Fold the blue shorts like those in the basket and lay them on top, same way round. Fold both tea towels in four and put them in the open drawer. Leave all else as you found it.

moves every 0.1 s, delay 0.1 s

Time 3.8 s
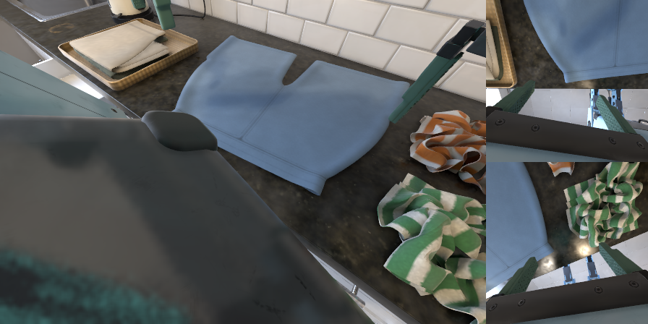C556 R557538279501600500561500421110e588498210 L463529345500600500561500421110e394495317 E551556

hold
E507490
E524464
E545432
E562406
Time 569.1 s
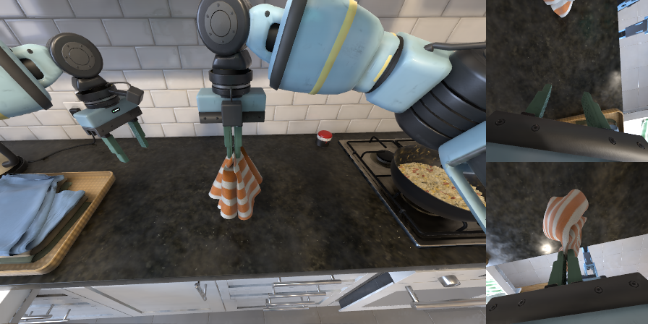C542 R498559323500600491600500502004e567521301 L430573340513599495464500407055e378529280 E500542

R507480505499500500500e501484494 L492500492500491500500
R508480504498500500500e501484493 L494499491500491500500
R508482504e500483493 L496500492500492500500
R504489503e500489495 L498501495500495500500
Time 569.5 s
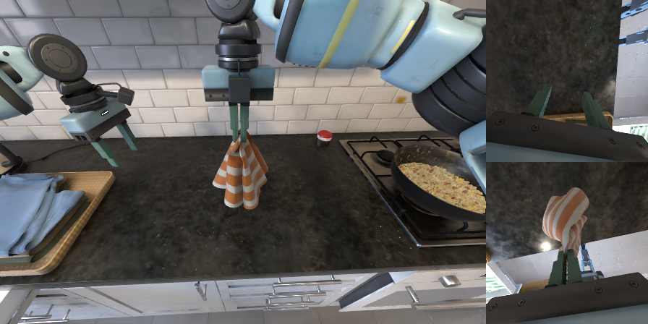C542 R501550325501599488600500503004e567514298 L427573336514599497478500403055e374530276 E500542

R501497502e499498499 L499502498
Re500499499
hold
hold
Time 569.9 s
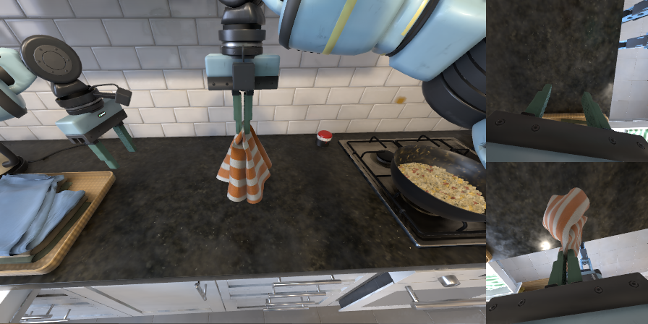C542 R501548326501599488600500503004e567513298 L427574335514599497480500402055e374530276 E500542

hold
L500499500
L500499500
L500499500
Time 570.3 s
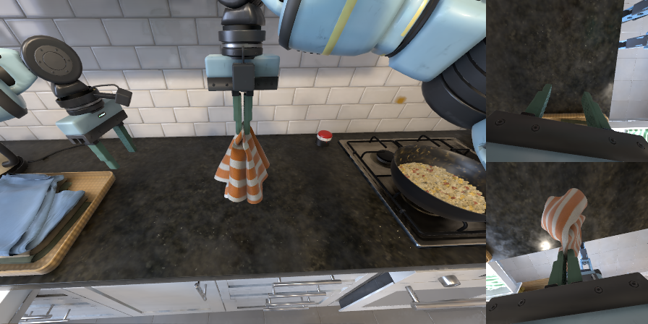C542 R501548326501599488600500503004e567513298 L427573335514599497480500402055e374530276 E500542

hold
hold
hold
hold
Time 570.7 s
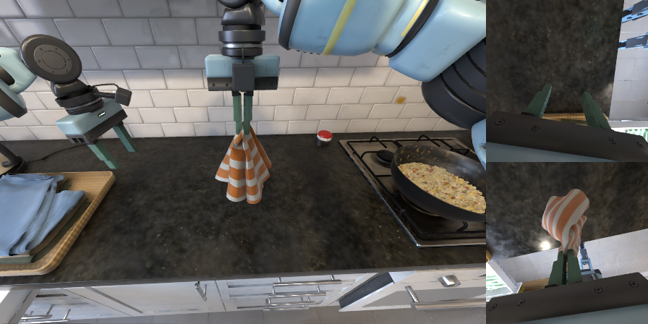C542 R501548326501599488600500503004e567513298 L427573335514599497480500402055e374530276 E500542

hold
hold
hold
hold
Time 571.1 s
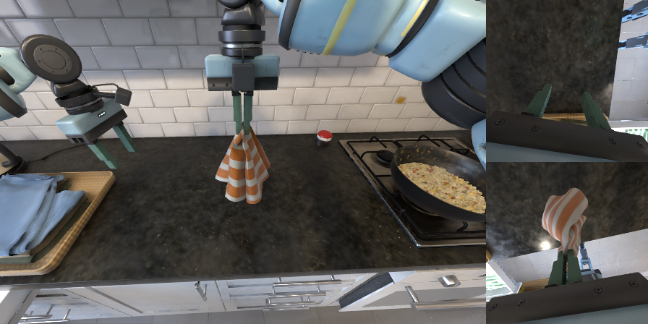C542 R501548326501599488600500503004e567513298 L427573335514599497480500402055e374530276 E500542

hold
hold
hold
hold
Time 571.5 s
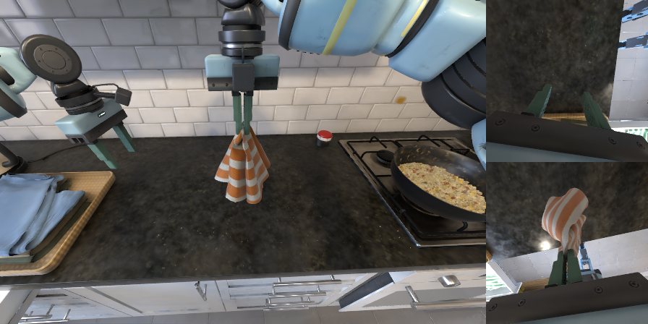C542 R501548326501599488600500503004e567513298 L427573335514599497480500402055e374530276 E500542

hold
hold
hold
R507501480501500500500
R514501462503500501500e533494494
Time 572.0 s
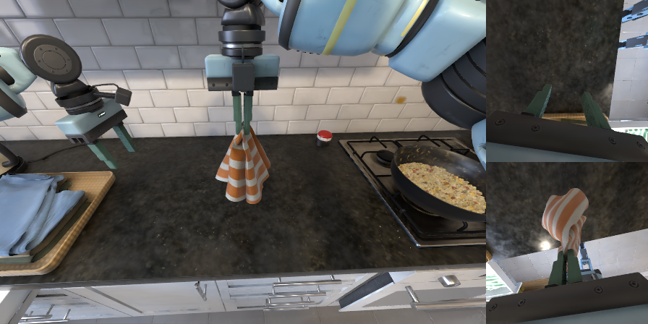C542 R502548325501599488600500502004e570513297 L427573335514599497480500402055e374530275 E500542

R518501458504500501500e536492491
R516502462504500500500e529493491
R512505470503500500500e520495493
R510506477503500500500
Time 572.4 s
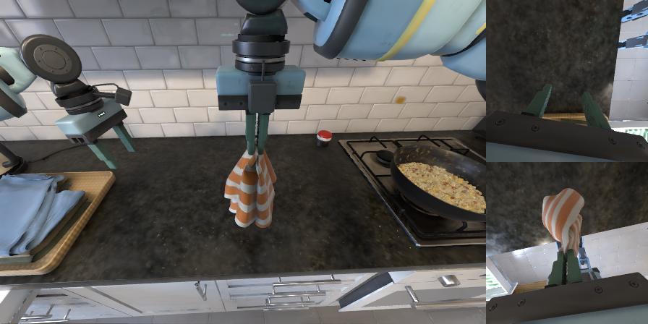C542 R508550308500600495600500503004e582510294 L427573335514599497480500402055e374530276 E500542

R508506485503500500500
R505506491503500500500
R502510498502500500500
R500514504
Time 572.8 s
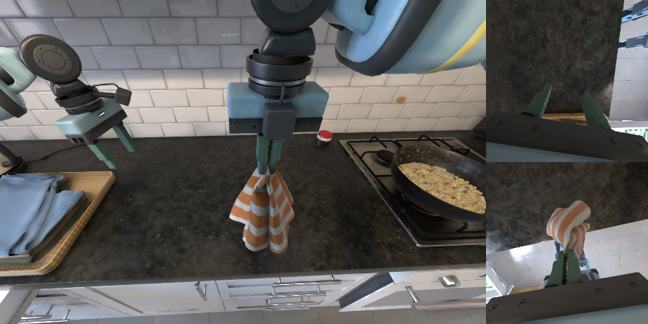C542 R511552302500600500600500503004e586510293 L427573335514599497480500402055e374530276 E500542

R500519510
R500522514
R501524517
R500524518
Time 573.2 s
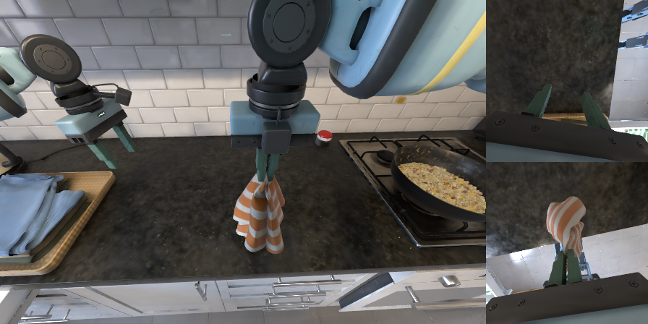C542 R511561307500600499600500503004e586515295 L427573335514599497480500402055e374530275 E500542

R501523520
R501522522
R501521526e498512505
R501522529e497512505
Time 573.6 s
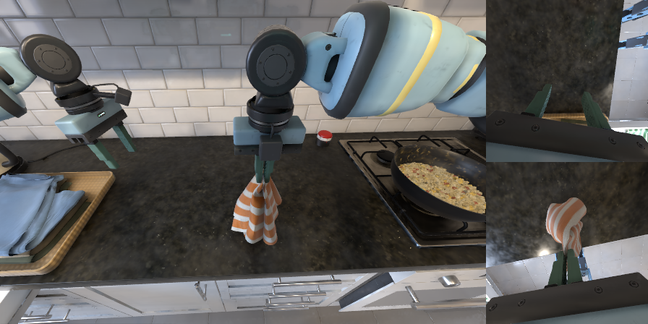C542 R511571316500600499600500503004e585522298 L427573335514599497480500402055e374530276 E500542

R502521530e496512505
R502521531
R502521531
R502521530
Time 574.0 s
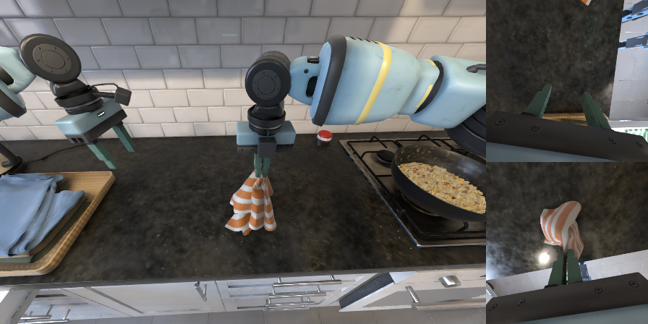C542 R512580329500600499600500503004e583528300 L427573335514599497480500402055e374530275 E500542

R502520529
R502520527
R502520527
R501519527e489510503
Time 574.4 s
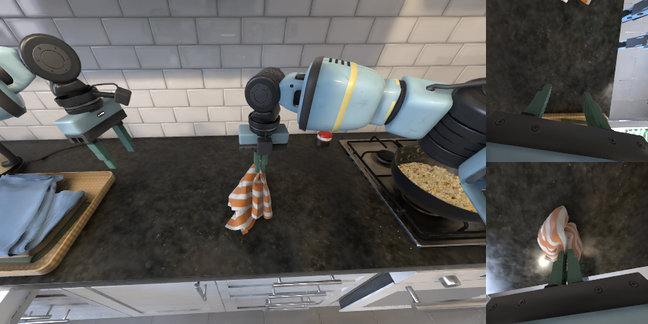C542 R514589341500600499600500503004e579534303 L427573335514599497480500402055e374530275 E500542

R501519527501500500495
R502518526
R502518524
R501517522
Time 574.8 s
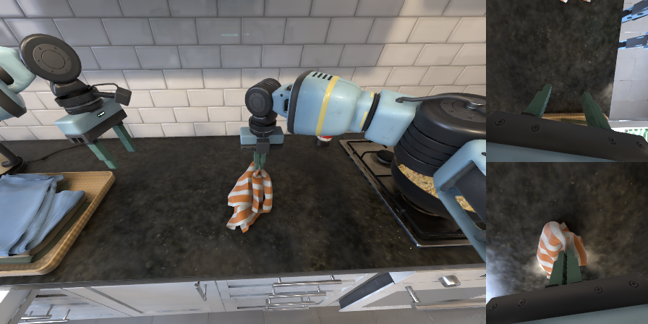C542 R515597353500600499600500503003e572539304 L427573335514599497480500402055e374530275 E500542

R501516521
R501515520
R500514519
R500513517
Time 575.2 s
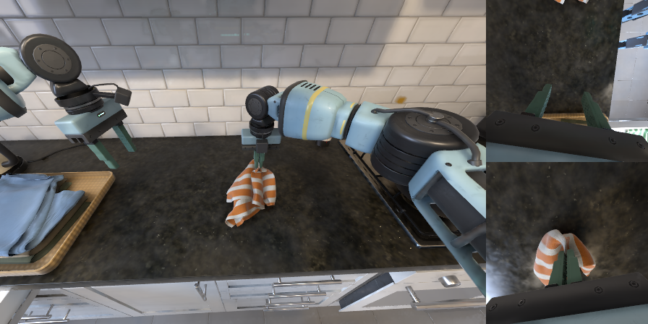C542 R515604362500600499600500503003e565545305 L427573335514599497480500402055e374530275 E500542

R500512516
R500511514
R499507509
hold
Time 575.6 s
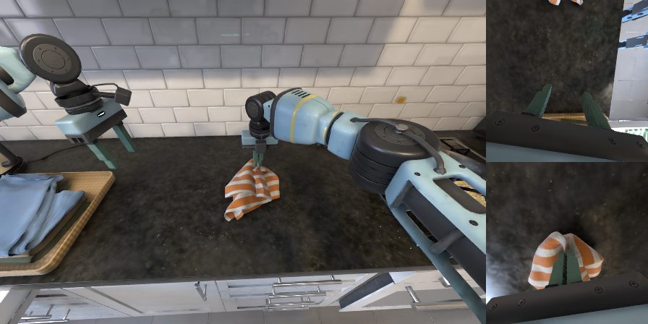C542 R515609368500600499600500503003e557549305 L427573335514599497480500402055e374530275 E500542

R500500500
hold
R500500500500500500511
R500503500
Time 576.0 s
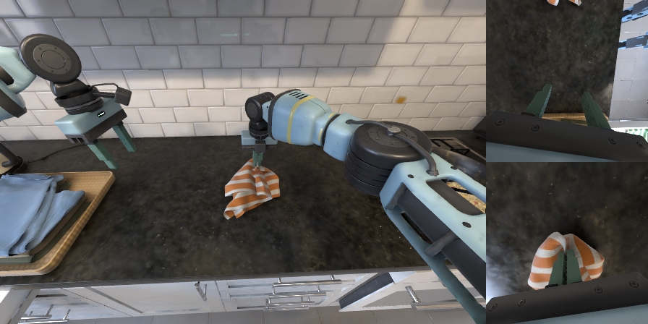C542 R515610369500600500600500503003e557549305 L427573335514599497480500402055e374530275 E500542

R500506500500500500523
R500506500
R500504500500500500516
hold
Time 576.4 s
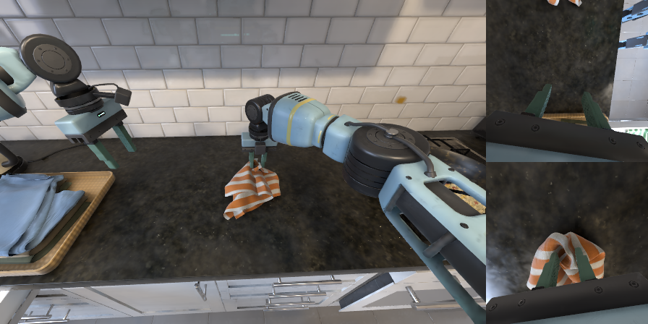C542 R515612369500600499600500503036e557550305 L427573335514599497480500402055e374530275 E500542

R500501500
hold
hold
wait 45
R500499500500500500503 L500500500500499500500
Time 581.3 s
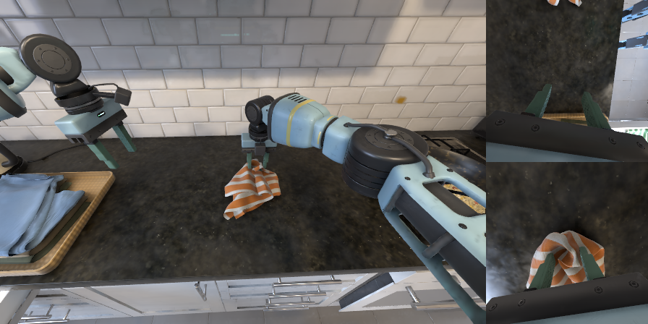C542 R515612369500600499600500503044e557550305 L427573335514599497480500402055e374530275 E500542

R501493500 L503499500500495500500
R503485499500500500507 L507497500500491500500
R506475499e511482499 L512496500500489500500
R508470498501500501504 L516496499500489500500
